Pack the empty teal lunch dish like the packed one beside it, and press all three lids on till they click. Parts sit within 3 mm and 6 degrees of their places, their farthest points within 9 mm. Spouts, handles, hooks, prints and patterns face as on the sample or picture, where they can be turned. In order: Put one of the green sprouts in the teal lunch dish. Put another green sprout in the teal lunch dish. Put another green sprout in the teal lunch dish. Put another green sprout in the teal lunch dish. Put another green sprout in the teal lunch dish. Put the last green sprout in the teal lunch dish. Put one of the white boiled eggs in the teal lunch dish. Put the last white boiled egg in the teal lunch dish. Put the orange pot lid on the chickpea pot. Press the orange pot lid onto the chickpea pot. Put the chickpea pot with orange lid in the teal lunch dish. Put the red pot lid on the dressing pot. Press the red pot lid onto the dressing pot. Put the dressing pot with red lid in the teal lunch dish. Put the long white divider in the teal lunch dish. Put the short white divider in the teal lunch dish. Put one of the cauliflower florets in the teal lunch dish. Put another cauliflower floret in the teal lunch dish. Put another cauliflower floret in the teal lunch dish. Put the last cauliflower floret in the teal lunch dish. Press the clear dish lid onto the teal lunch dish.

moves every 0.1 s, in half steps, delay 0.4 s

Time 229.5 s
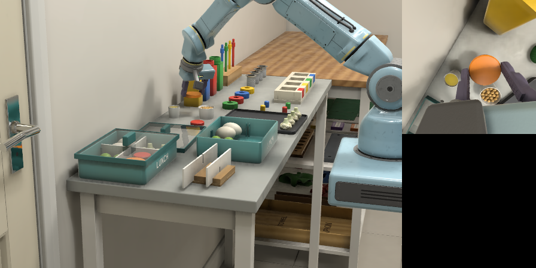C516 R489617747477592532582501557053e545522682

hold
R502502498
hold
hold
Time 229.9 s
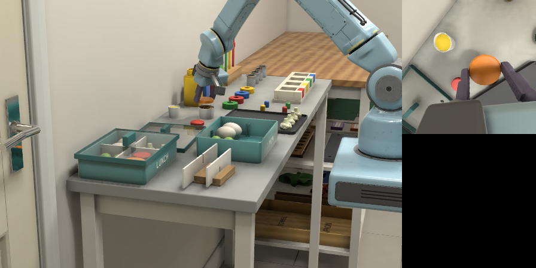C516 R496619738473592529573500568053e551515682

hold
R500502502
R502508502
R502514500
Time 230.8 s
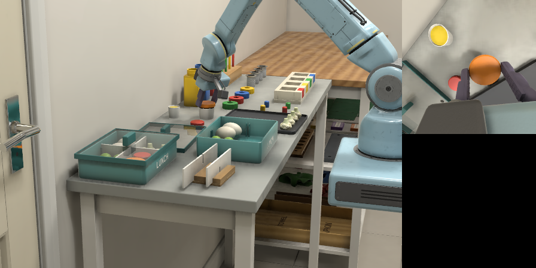C516 R496623737473592528573500569053e550517683

hold
hold
R500504500
R500502500498500498507
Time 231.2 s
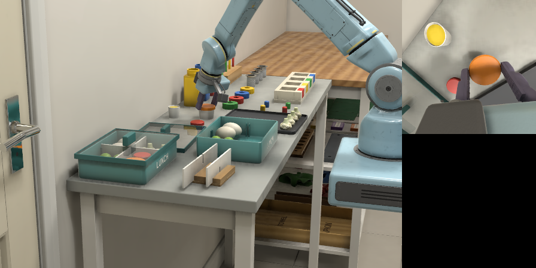C516 R497624737473592529573500569053e550517683

R500500500
hold
hold
R500498500
R498490498
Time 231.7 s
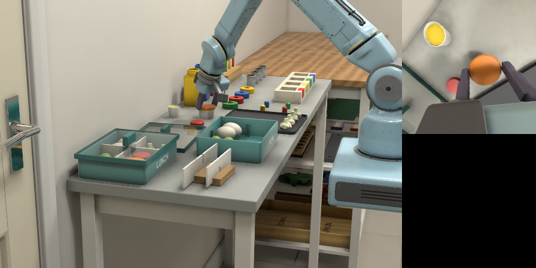C516 R497624737474592528573500568060e549518683

R498482498
R502482502
R508488509
R519494523
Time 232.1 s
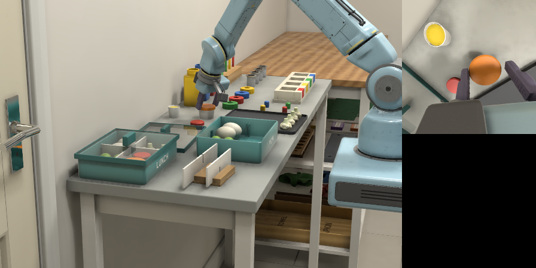C516 R496623737474592528573500568060e550517683

R527500531
R526504527
R513510514
R505516505
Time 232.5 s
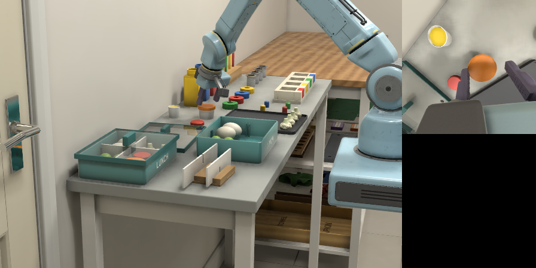C516 R499620740474592528573500568060e552515684

R502522502
R502524502
R500528500
hold
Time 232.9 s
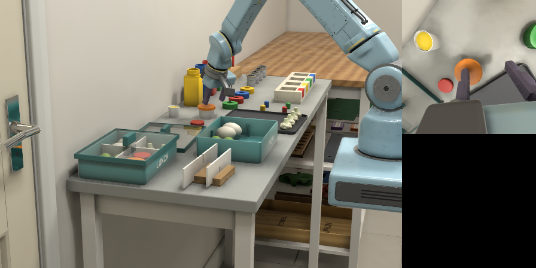C516 R502622743474592528573500569060e554516688

hold
R500516502
R500504502
R500496500
R497490496495500495500
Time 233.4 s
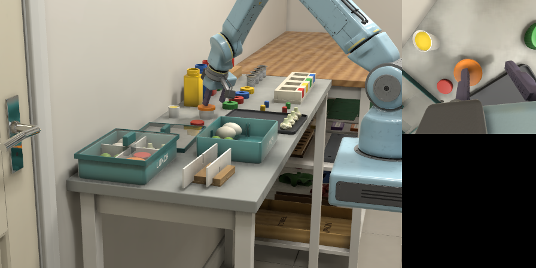C516 R502622743473592528573500569060e554516688

R489492486483500485500
R481498475472500473500
R477502470467500468500e468536511
R478500472467500470500
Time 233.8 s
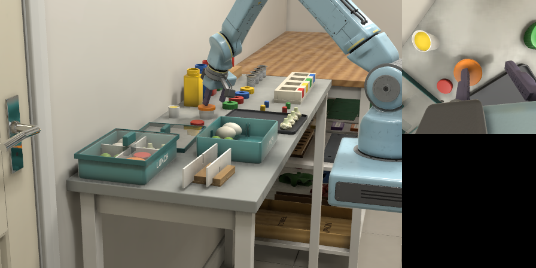C516 R502621743475593526573500568060e554516688

R488510484477500478500
R494522491
R502520498
R505510503500500500491
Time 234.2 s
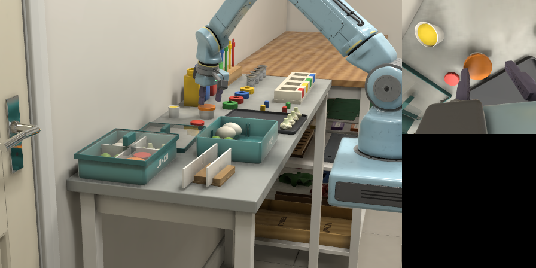C516 R498621738493599507573500568060e548523689

hold
R500502502
hold
hold
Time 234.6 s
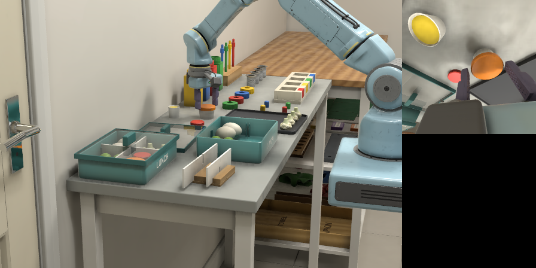C516 R497624736500600500573500568060e546526691

hold
hold
hold
R500502500500500500497
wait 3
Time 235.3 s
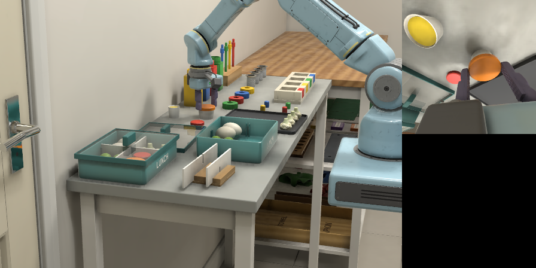C516 R497625737500600500573500568053e545526691

hold
R500492500
R500478500
R502452498
R502432491500498500500
R509436467500490500500
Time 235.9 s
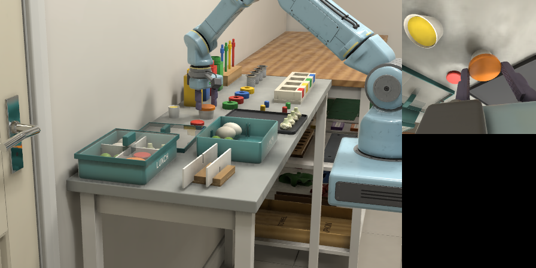C516 R497624737500600500573500568052e546526691

R519454443500480500500
R527476417500470500500
R532492401500462500500
R535498396500458500500
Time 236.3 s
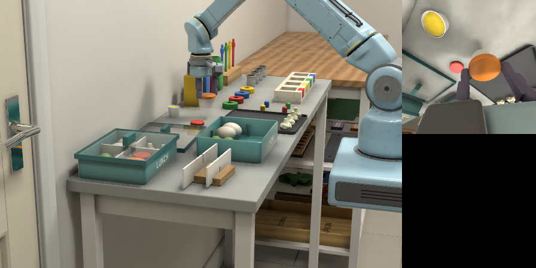C516 R498612734500600500571500570052e550519687

R537498392500456500500
R535498393500454500500
R535500393500456498500
R535500396500458498500
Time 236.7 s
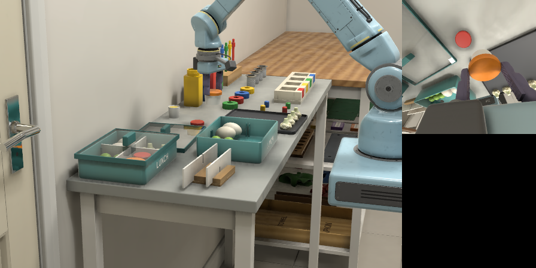C516 R505609714500600500550500587052e558508677

R535500396500456500500
R535500395500456500500
R535500395500456500500
R537498392500456500500
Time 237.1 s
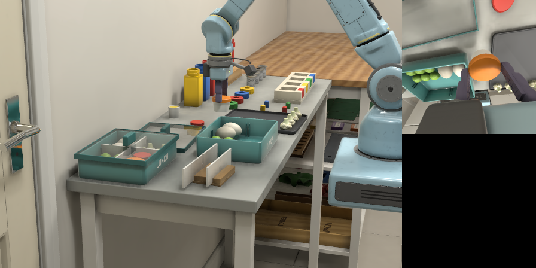C516 R512609690500600500519500598052e565501667

R535498396500458500500
R535500396500456498500
R535500396500456498500
R531500406498462500500
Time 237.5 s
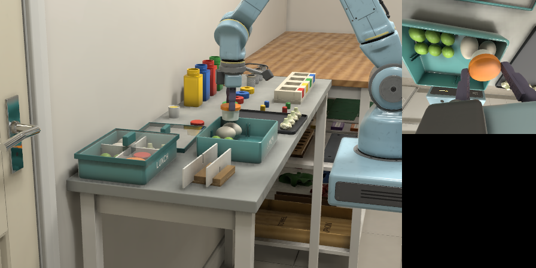C516 R520609664499600500481500598052e572496659

R526500419498466500500
R519500445500476500500
R508500472500488500500
R504500491
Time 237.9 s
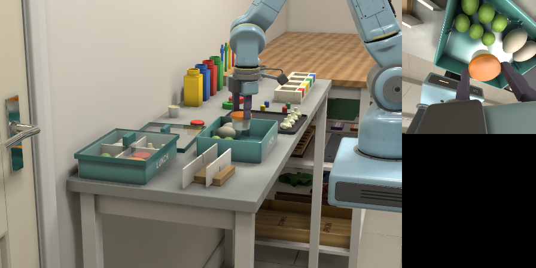C516 R527609645500600500455500589052e576493651

R502500498
hold
hold
R498506500498500500500
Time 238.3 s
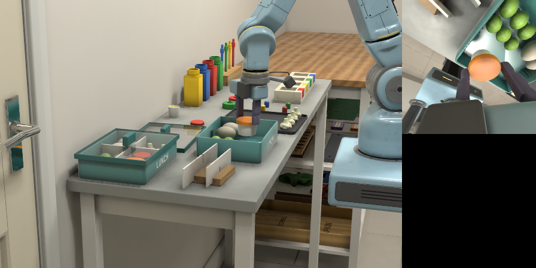C516 R529609637500600500445500583052e577493648

R496516501496500501500
R498534500
R500548500
R500552498
R500546500
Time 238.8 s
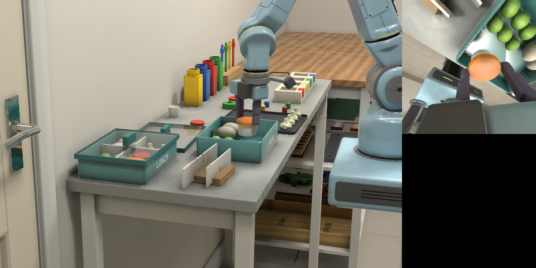C516 R529610637500600499445501583052e576494649

R502530498
R501516496500500502500
R502506498
R500502500500500500505
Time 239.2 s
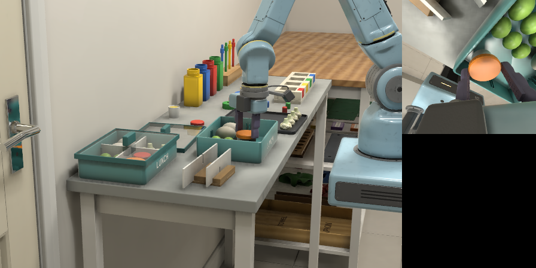C516 R529622637500600498445501583052e566498648

hold
R500500500
hold
hold
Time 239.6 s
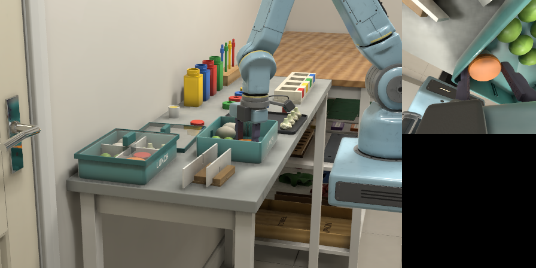C516 R529624636499600498445501583053e564499647

hold
R500486500
R498472502
R495466513500504502500
R486468530501508504500
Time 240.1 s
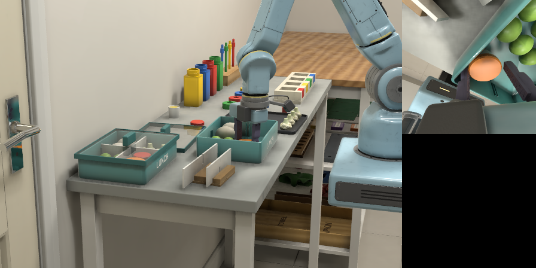C516 R529623636499600498445501583058e564499647

R473480557501518504500
R460494582503528504493
R451500598501534506500
R449500605501538506500
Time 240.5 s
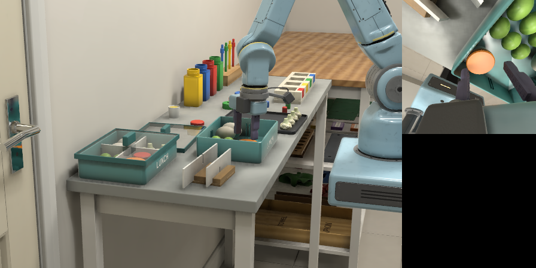C516 R527616641497600499449500586058e570496649

R451500606501538506500
R449502607501538506500
R449500607499538506500
R449500607500538508500
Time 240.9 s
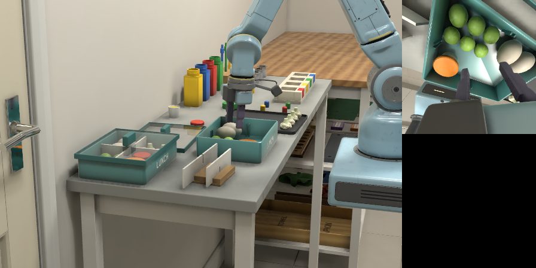C516 R518616659494600501469498595051e568498657

R451500606500538508500
R450500604500540508500
R449500607500538508500
R450502604497536507500
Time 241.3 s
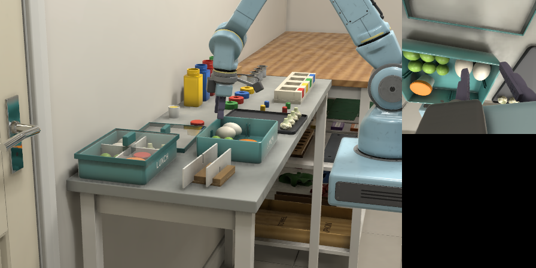C516 R506616686489599503501497600051e562502667

R458504591497532507500
R466508571499526506500
R478510541501516506500
R492512518
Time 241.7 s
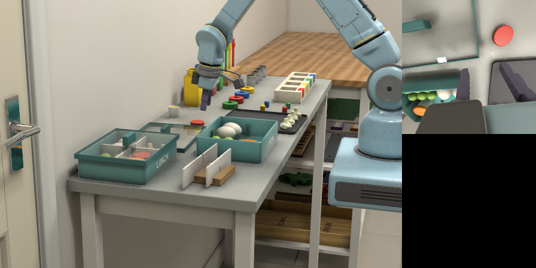C516 R497616706485599505526499597051e557509677

R499514504500502502500
R500514500
R500512498
R500510498
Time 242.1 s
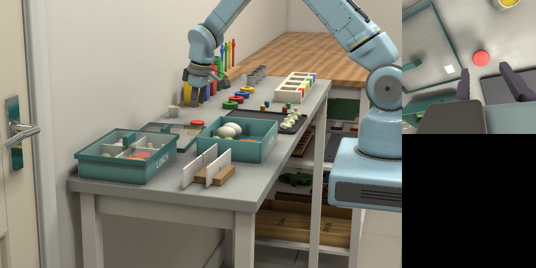C516 R492619717482598507539500592051e553514682

hold
hold
hold
hold
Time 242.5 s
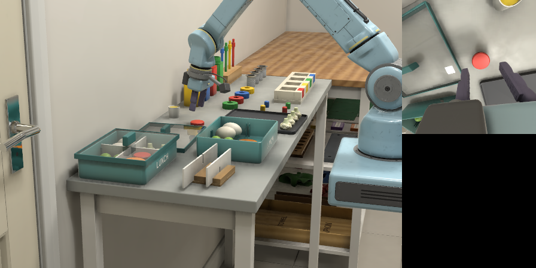C516 R492621717482598507539500592051e552515683

hold
R502514502
R502530502
R500546502
R500552500
R503536504
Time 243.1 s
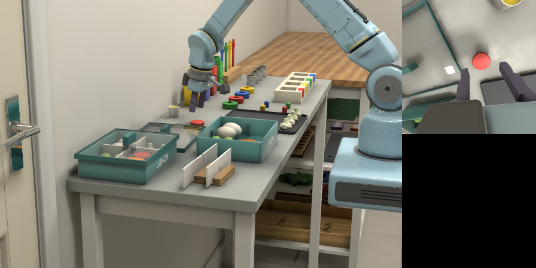C516 R492621717482598507539500592051e552515683

R504514507
hold
R500500502
R500500500500500500487
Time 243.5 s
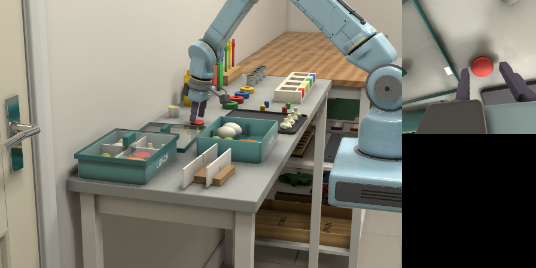C516 R492631717483598507539500592051e548520686

hold
hold
hold
hold
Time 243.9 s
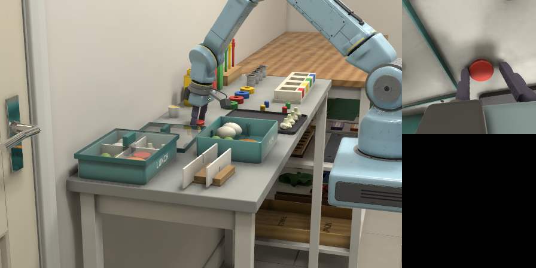C516 R493632718482598507539500592048e548521686

R500500500500500500496
hold
hold
R500492500
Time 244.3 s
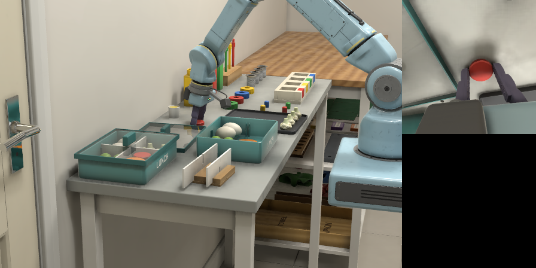C516 R493632718482598507539500592040e548521686

R500480500
R498456502
R493440508
R480446523500502500500
R466466540500506498500
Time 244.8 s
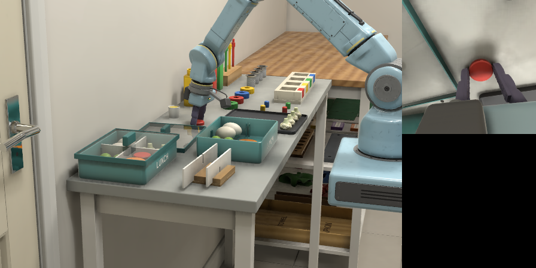C516 R493631718482598507539500592040e549519686

R449486560500508498500
R439498570500510500500
R441508568500510502500
R451512557500508502500
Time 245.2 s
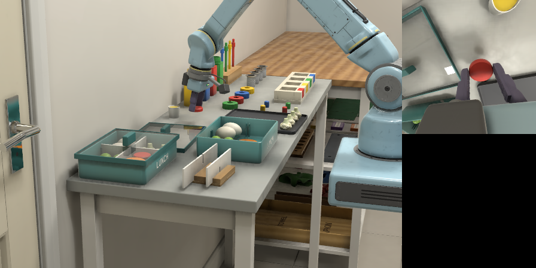C516 R488619723483598508541500591040e551517685

R467512538500506500500
R482512520500504500500
hold
hold
